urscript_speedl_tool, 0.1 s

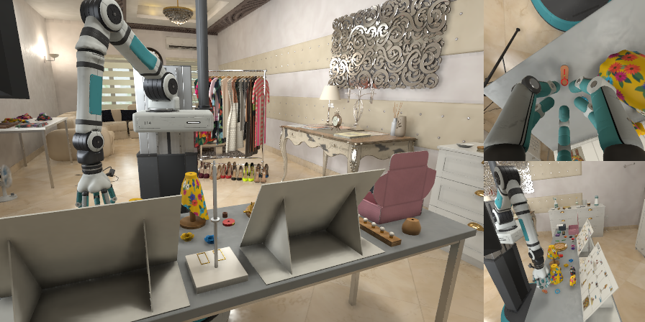R -488 409 880, 0 100 1, 45 0 -89, 33, tips 0 -25 147, 24 -8 146, 15 20 146, -15 20 146, -24 -8 146. Base. Camera 493, 0 24 97, 100 -1 0

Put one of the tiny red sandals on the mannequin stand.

speedl(in_tool([0.000, 0.003, 0.147, 0.00, 0.00, 0.00]), a=5)
rq_move(200)
set_thumb([0.000, 0.000, 0.000])
set_index([0.000, 0.000, 0.000])
set_middle([0.000, 0.000, 0.000])
set_ring([0.000, 0.000, 0.000])
set_little([0.000, 0.000, 0.000])
set_base([0.000, 0.000, 0.00])
